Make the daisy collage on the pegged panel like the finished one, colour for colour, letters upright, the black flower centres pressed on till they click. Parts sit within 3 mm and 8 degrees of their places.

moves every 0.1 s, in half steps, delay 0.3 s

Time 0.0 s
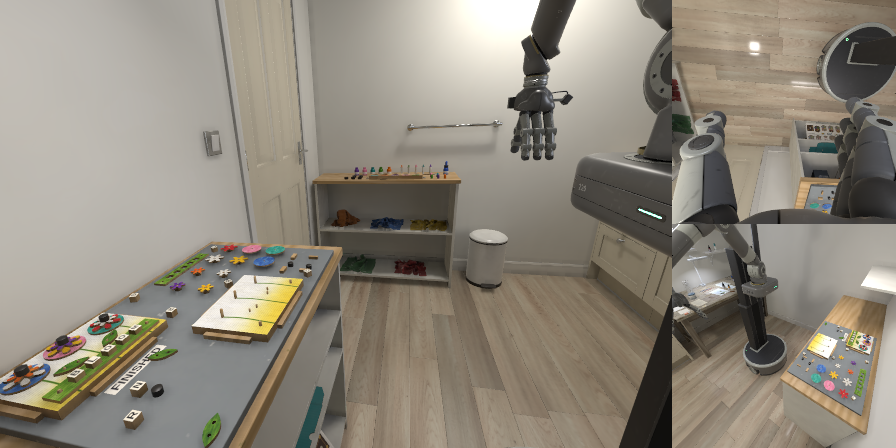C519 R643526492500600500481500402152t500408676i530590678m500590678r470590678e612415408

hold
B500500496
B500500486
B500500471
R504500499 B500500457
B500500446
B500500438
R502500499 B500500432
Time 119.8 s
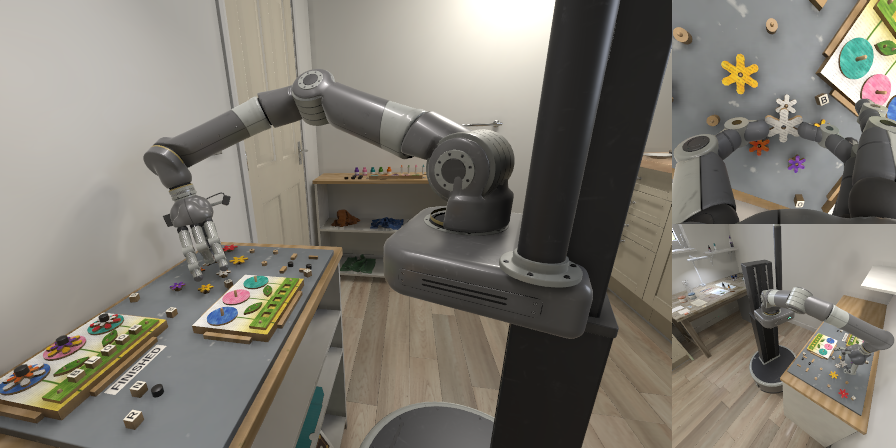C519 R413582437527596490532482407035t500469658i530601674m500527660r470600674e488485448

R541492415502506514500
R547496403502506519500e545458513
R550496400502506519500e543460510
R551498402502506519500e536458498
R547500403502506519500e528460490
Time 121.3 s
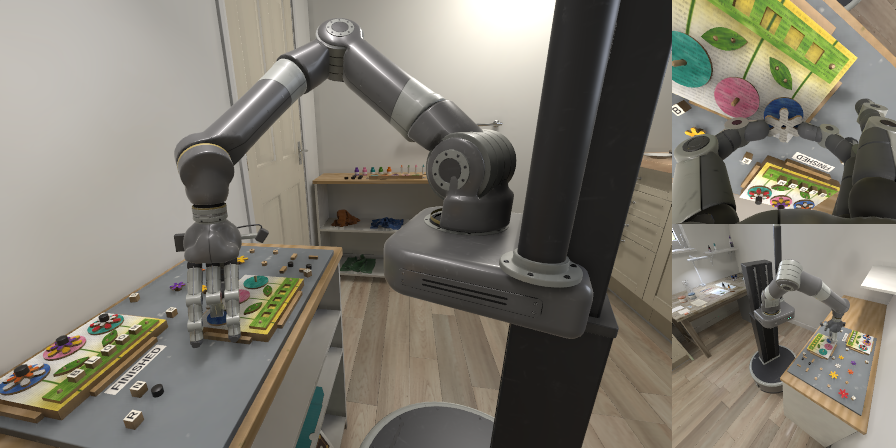C519 R437583384495600495526497404035t500469658i530601674m500527660r470600674e502462445

hold
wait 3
R500502500
R500504500
R500506500
R500508500
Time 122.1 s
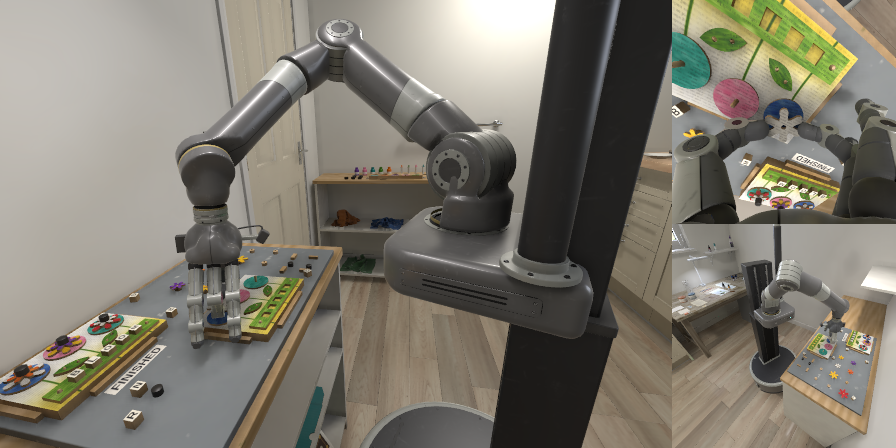C519 R437583385495600495526497404035t500469658i530601674m500527660r470600674e503462445

R500508500
R500510500
R500510500
R500510500
R500510500
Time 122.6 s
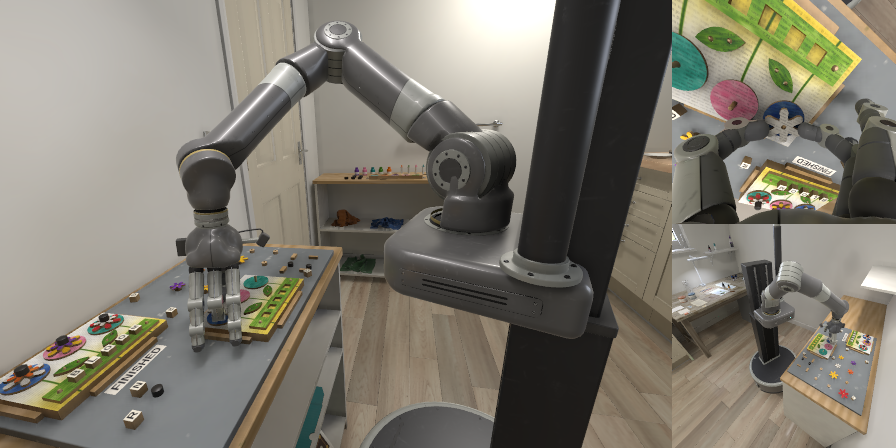C519 R437586385495600495526497404035t500470658i530601674m500527660r470600674e501463445

hold
R500502500
hold
hold
Rt500502500m500497499
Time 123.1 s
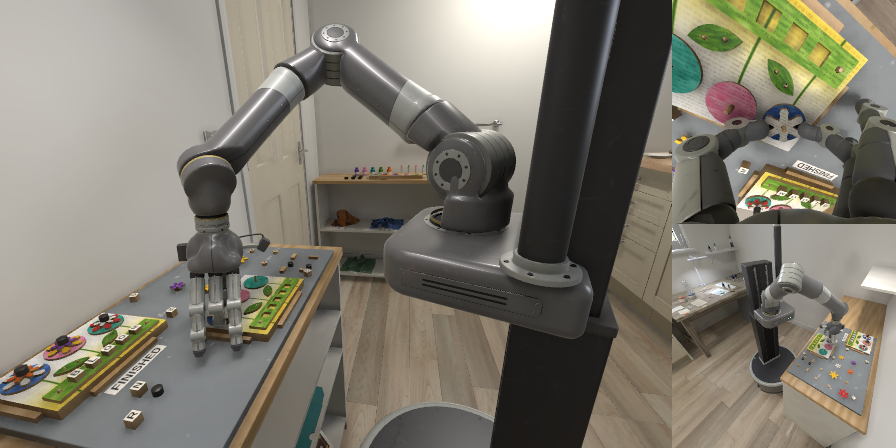C519 R437588385495600495526497404035t500470658i530601674m500527660r470600674e500464445

Rt500499500m500499500
Rt500498500m500502500
Rt500497500m500503500
Rt500496500i500502499m500505500r500502499
Rt500496500i500512492m500505500r500513493
Ri500516490r500518489
Rt500498500i500516489r500516489
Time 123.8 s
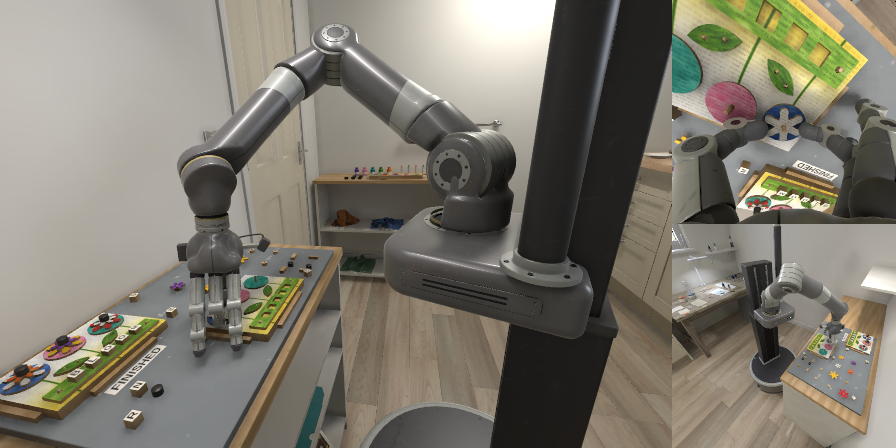C519 R437588385495600495526497404039t500468658i530601674m500529660r470600674e500464445

Ri500512491r500511491
Ri500508493r500508494
hold
Ri500502498r500503497
Ri500504496
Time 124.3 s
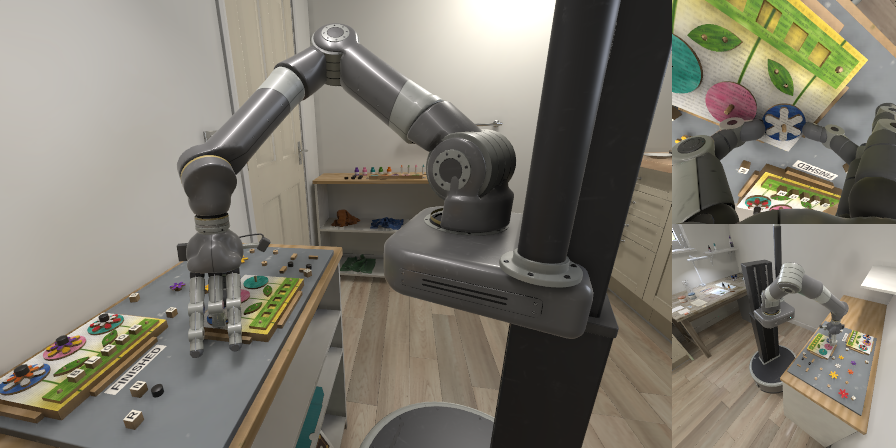C519 R437588385495600495526497404046t500464658i530621660m500534661r470620661e500464445

hold
R500496500
R500488500i500503497
R500476500
R500464500
R500454500i500503497
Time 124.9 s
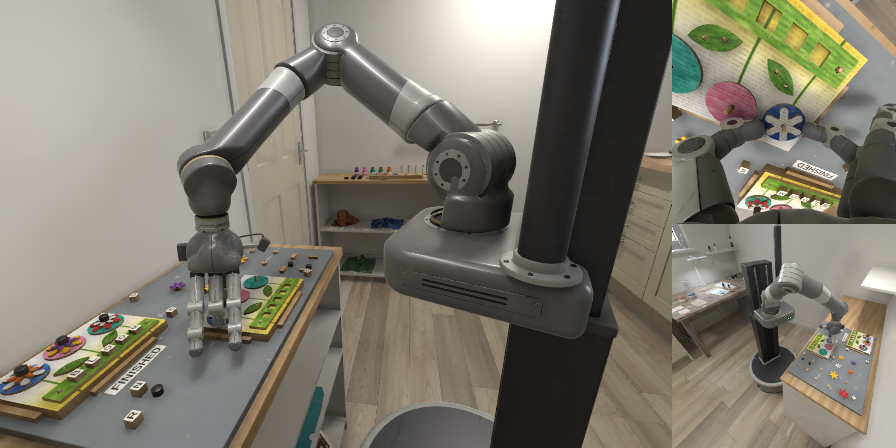C519 R437587385495600495526497404046t500464658i530621660m500534661r470624657e501464445

R500448500e522480501
R500458500e519488503
R500480500i500503497
R500496500
Ri500503497
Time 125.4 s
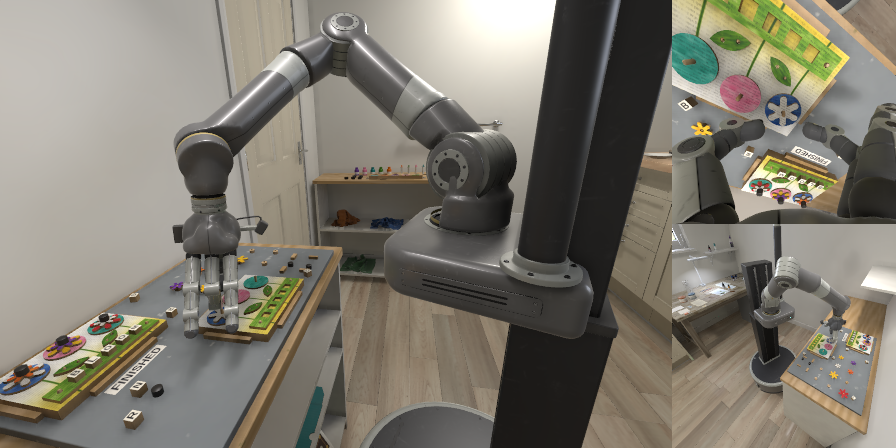C519 R437576385494600495526497404046t500464658i530620661m500534661r470624657e507458444

Ri500503497
Rt500497503i500503497m500503502
Rt500487512i500503497m500515511
Rt500468519i500503497m500535518
Rt500452515m500542515
Rt500460507i500505496m500534506
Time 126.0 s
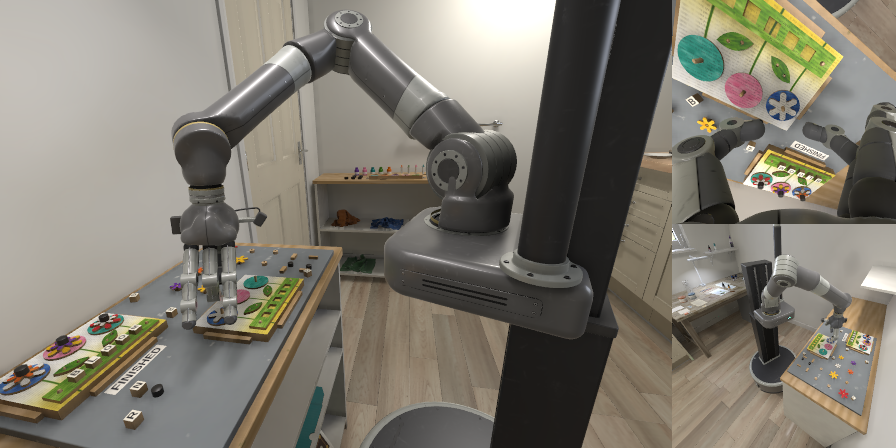C519 R437574385495600495526497404048t500464658i530617664m500534661r470624657e507458444

Rt500475499m500522499
Rt500489497
Ri500505496
Rt500497499i500505496m500502500
R498498512500504500500t500507500i500506494m500491500
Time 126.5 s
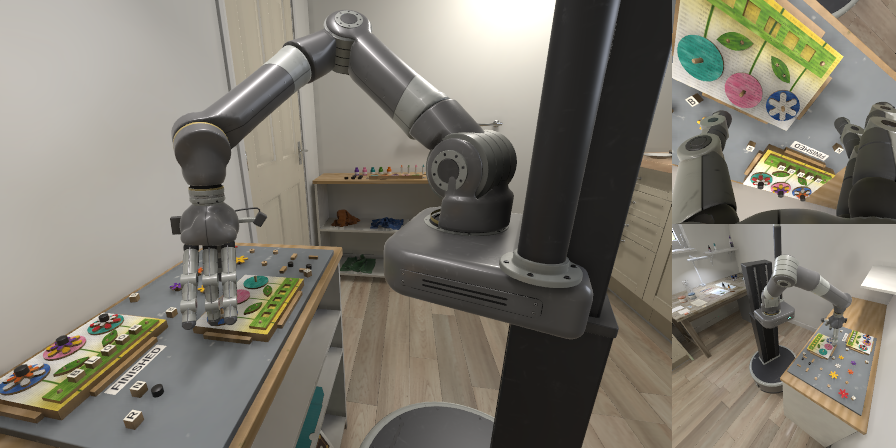C519 R437574385495600495526497404150t500412677i530616664m500585679r470624657e507458444

R493498529500512500500t500512500m500487500
R490498552500528500500t500512500m500489500
R485500572501548497500t500509499m500489499
R481500587501566497500t500507500m500489500
R478498595501580497500t500506500m500489500e520494511
